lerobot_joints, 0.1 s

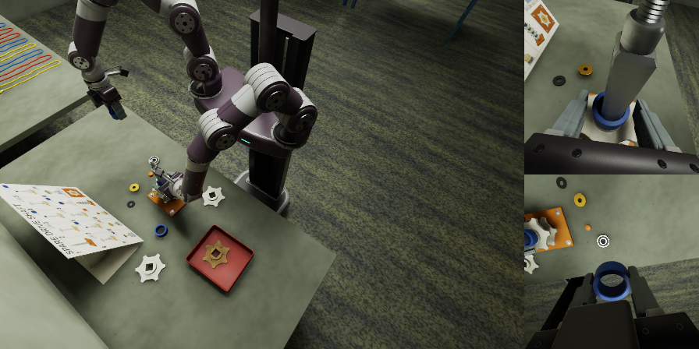R joints 38 9 25 109 1 37 -37, 325 -395 315, 0 1 -100, -3 -100 -1, 47. L joints -27 41 68 50 -80 -49 -155, 390 -163 130, -2 -82 -57, -100 2 0, 63. Torso joints 802. Base. Camera 585 408 1001, -45 -27 -85, -57 82 4
{"right_j1.pos": 38.1, "right_j2.pos": 9.1, "right_j3.pos": 24.9, "right_j4.pos": 108.8, "right_j5.pos": 0.7, "right_j6.pos": 37.2, "right_j7.pos": -37.0, "right_grip.pos": 50, "left_j1.pos": -26.7, "left_j2.pos": 41.3, "left_j3.pos": 68.0, "left_j4.pos": 49.8, "left_j5.pos": -80.0, "left_j6.pos": -48.8, "left_j7.pos": -154.8, "left_grip.pos": 67, "t1.pos": 801.5, "forward.pos": 0.0, "left.pos": 0.0, "turn_left.pos": 0.0}

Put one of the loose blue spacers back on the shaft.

{"right_j1.pos": 38.1, "right_j2.pos": 9.1, "right_j3.pos": 24.9, "right_j4.pos": 108.8, "right_j5.pos": 0.6, "right_j6.pos": 37.2, "right_j7.pos": -37.0, "right_grip.pos": 39, "left_j1.pos": -24.7, "left_j2.pos": 38.1, "left_j3.pos": 69.1, "left_j4.pos": 52.3, "left_j5.pos": -81.7, "left_j6.pos": -49.5, "left_j7.pos": -155.1, "left_grip.pos": 71, "t1.pos": 801.6, "forward.pos": 0.0, "left.pos": 0.0, "turn_left.pos": 0.0}
